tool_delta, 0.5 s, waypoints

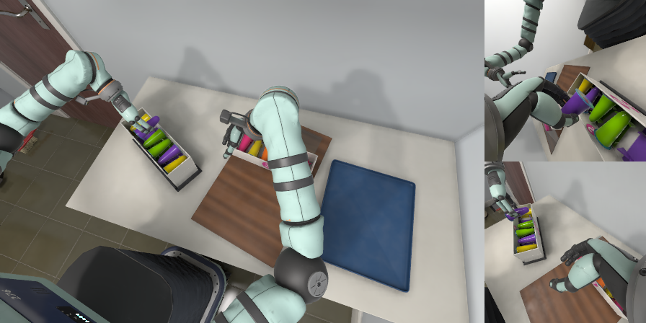R -63 491 268, -52 76 -39, -6 43 90, 39, tips 13 14 105, 18 65 106, 4 65 105. L -324 556 385, 20 98 8, -66 7 74, 24, tips 13 -21 104, 18 -57 105, 3 -57 105. Base. Camera 760, -4 91 42, 100 5 0

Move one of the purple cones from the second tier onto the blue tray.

R559536496510515506499t500500500i500499500m500500500 L477385483499464512485t501488497i500509498m500504499 B500500500
